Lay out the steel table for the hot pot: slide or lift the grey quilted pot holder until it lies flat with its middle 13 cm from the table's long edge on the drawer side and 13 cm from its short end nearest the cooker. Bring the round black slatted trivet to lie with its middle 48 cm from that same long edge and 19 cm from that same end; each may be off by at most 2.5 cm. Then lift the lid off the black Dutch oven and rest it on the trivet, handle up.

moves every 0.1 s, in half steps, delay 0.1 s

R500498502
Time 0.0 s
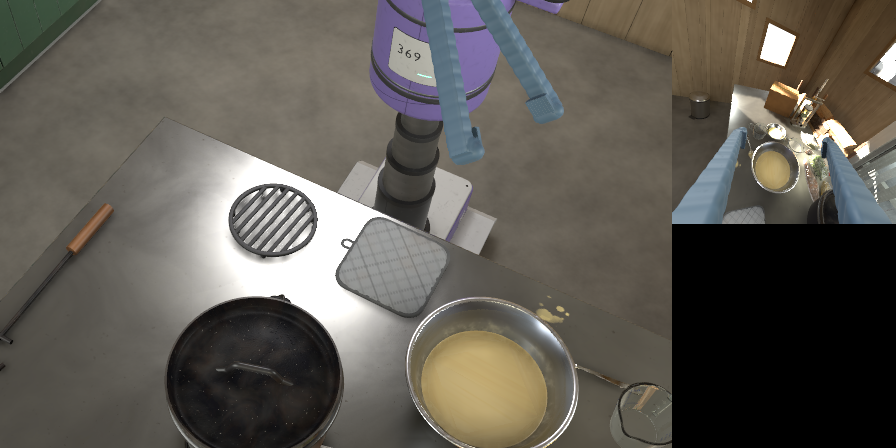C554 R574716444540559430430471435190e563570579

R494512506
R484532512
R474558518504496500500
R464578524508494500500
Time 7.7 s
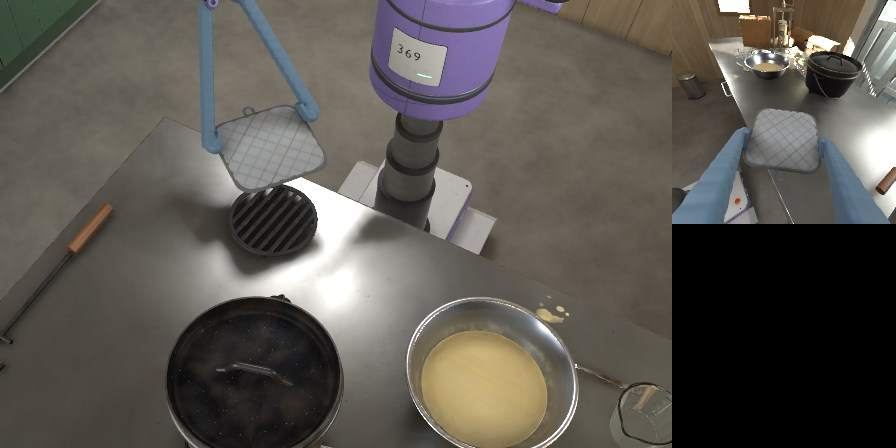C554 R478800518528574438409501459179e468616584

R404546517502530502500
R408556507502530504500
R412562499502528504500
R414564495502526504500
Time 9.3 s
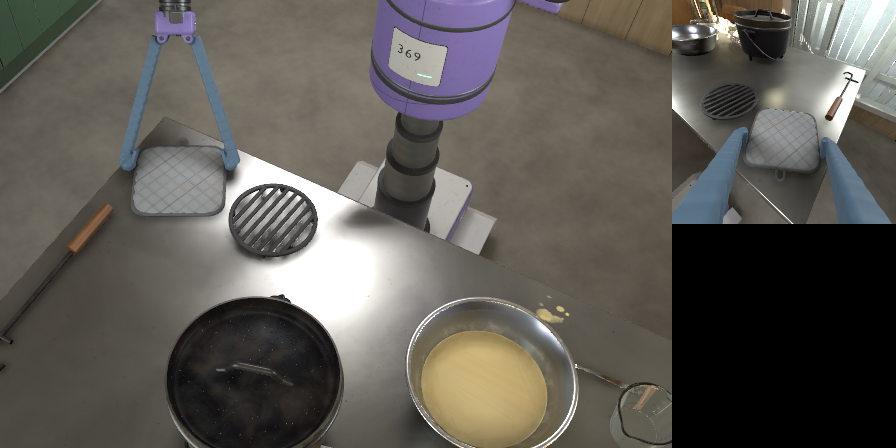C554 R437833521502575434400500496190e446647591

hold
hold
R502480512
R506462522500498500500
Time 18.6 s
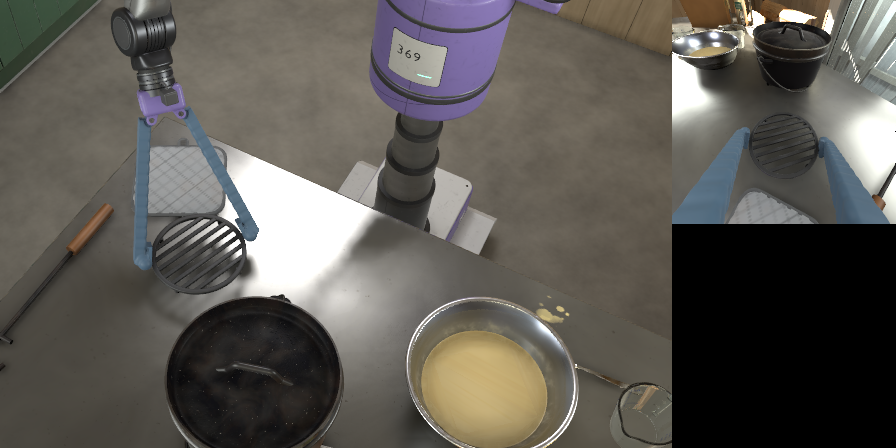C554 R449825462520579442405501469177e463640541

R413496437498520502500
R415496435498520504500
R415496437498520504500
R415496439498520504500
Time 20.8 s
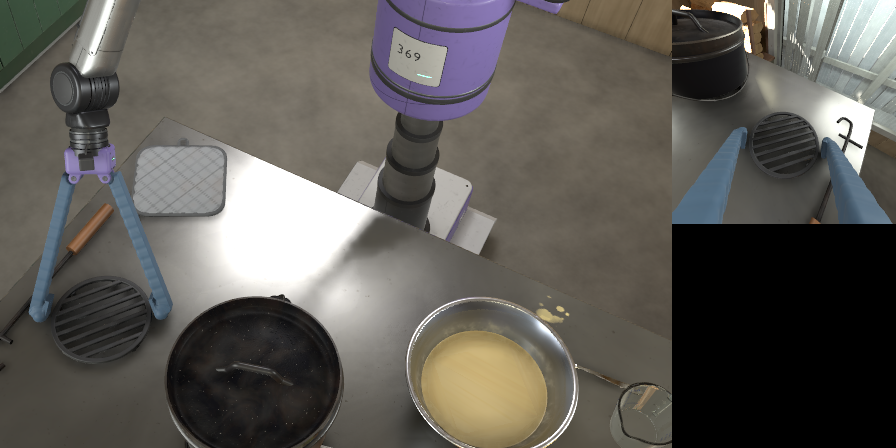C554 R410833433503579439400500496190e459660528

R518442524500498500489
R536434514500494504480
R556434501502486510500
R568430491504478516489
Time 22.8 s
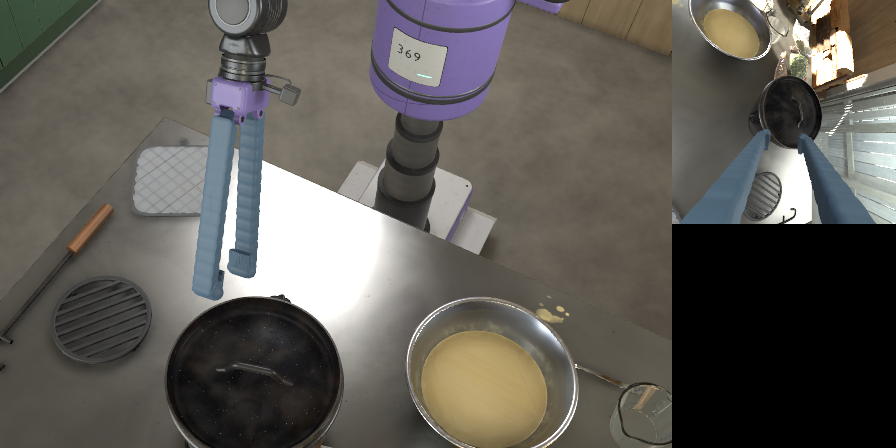C554 R471772416491583445457447426066e521599527

R545482431502476520500
R541486427502478518495
R531490440500486510500
R517492458498494504500
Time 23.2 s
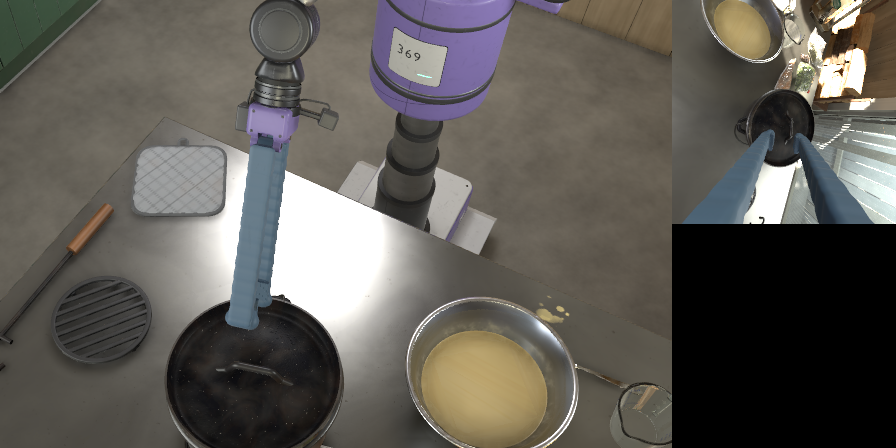C554 R481769401489584446480445419050e529600520

R506490480
hold
hold
hold
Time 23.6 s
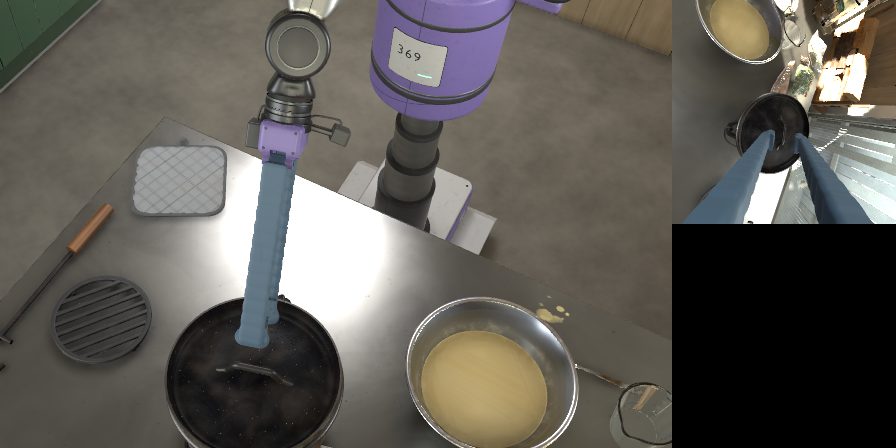C554 R484769395488583446483444419050e531601517

R498516488500500500488
R498536472500500500476
R496546464
R496542466498500500489
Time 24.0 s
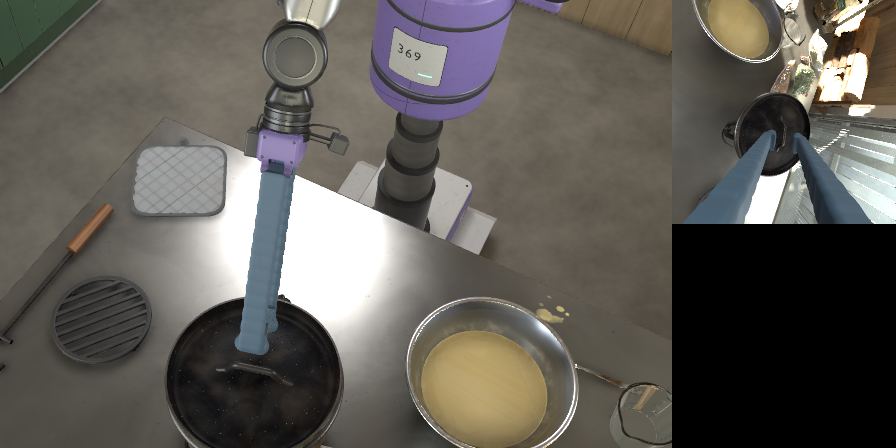C554 R483773392489583446483444419032e529605514

R496530474
R496522478
R496516484
R496510488
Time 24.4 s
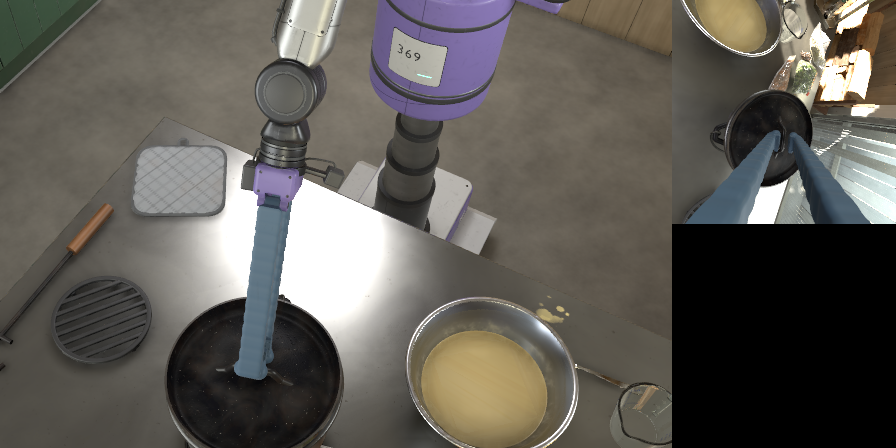C554 R482782386489583445483444419021e527612506

R498504494
R500504496500500500497
hold
hold
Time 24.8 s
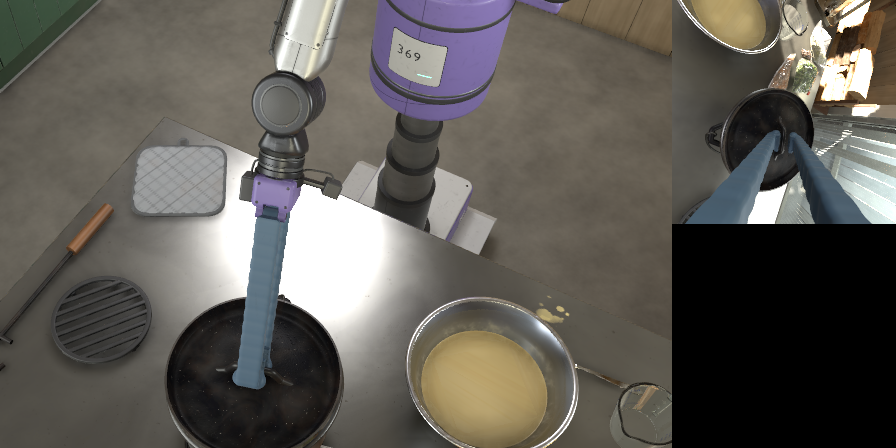C554 R482785384489583445483444419020e526614504

R500498500
R500498500500500500482
hold
hold
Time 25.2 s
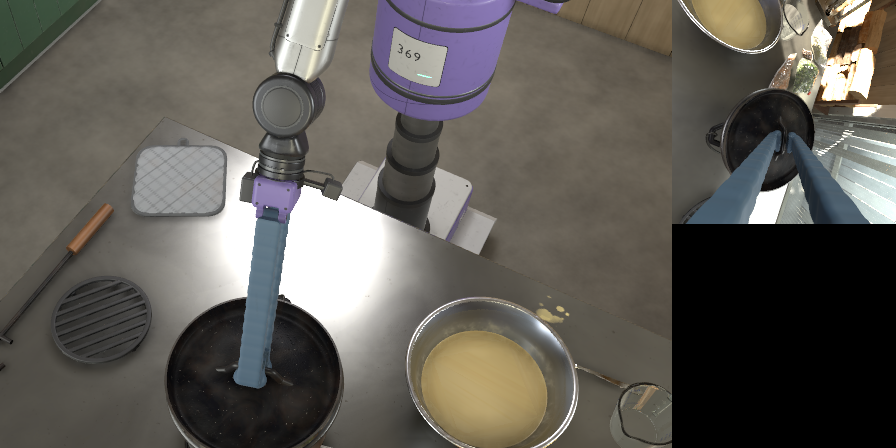C554 R482786385489583446483445419010e526615504

hold
hold
R500486498
R500478498
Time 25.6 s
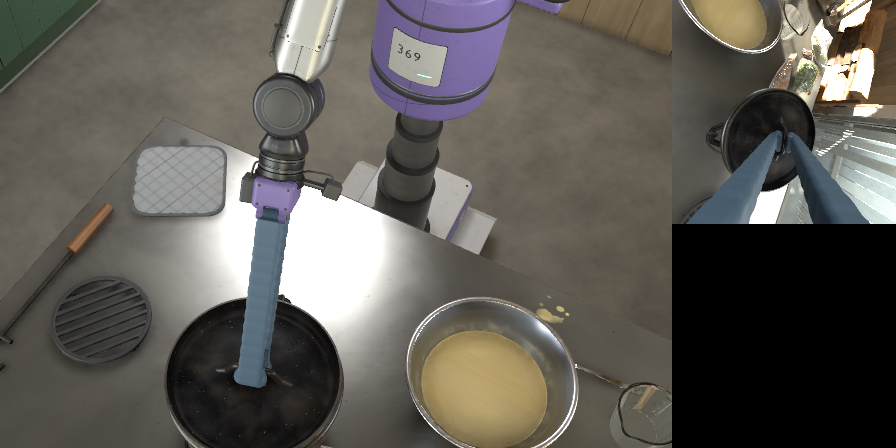C554 R482786385489583446483445418009e526615504

R500470498
R500460500
R500452504
R500450504
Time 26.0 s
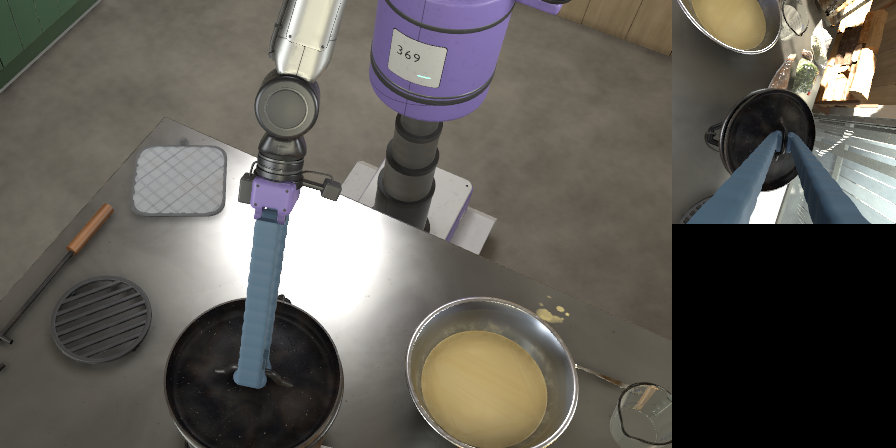C554 R482784384489584447483445418009e526614505

R502442506
R502446508
R500450506
R500460504
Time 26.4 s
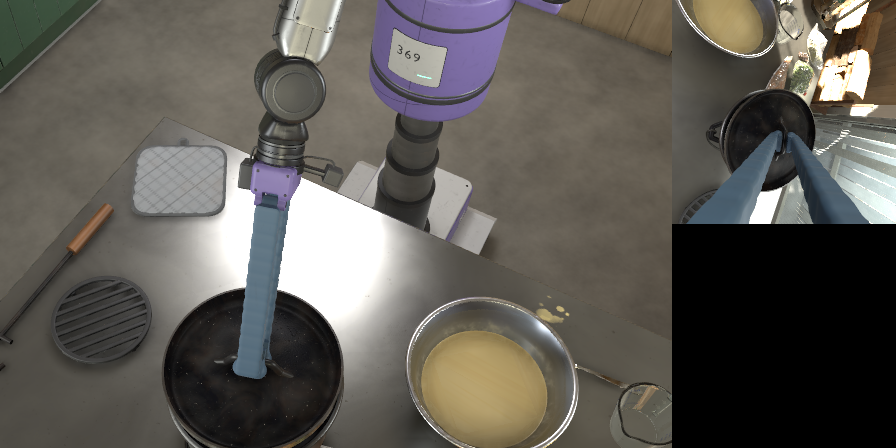C554 R482777385489584446483445418009e528610508

R500470502
hold
hold
hold
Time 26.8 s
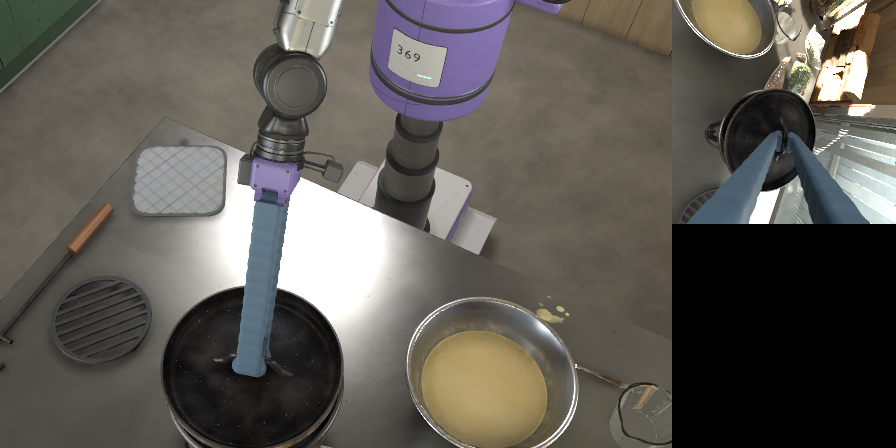C554 R482774384489583446483444419009e528609509

R486478528
R465470544
R447468569498504500500
R437470583500504502500
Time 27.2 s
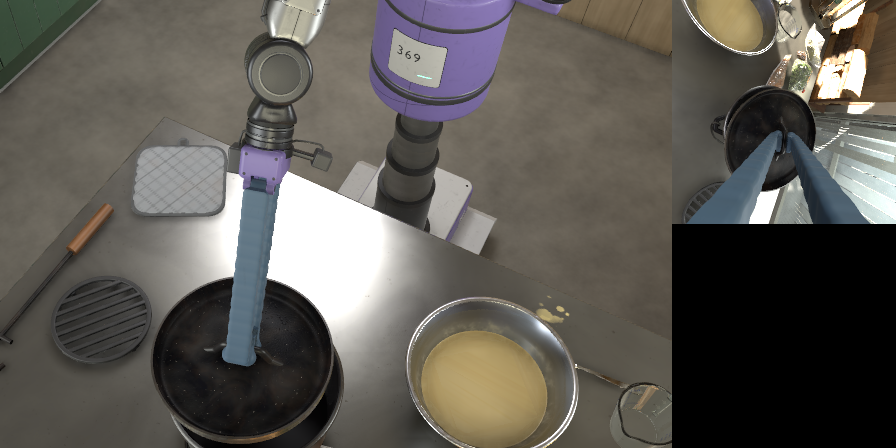C554 R477773389489583445482444419009e526607512

R431468585500506502500
R433472589502510500500
R431468587500508502500
R431466585500510502500
